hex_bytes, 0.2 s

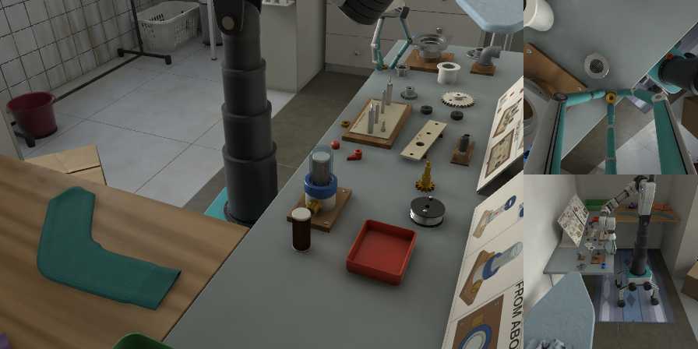R 328 545 1345, 0 100 1, -96 0 28, 28, tips 0 -20 200, 18 11 199, -17 10 200. Base. Camera 1377, -3 56 83, 100 5 0

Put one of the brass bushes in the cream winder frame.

800800800800800800E308008287FF7DC7E67FF81B7E47FF800800800
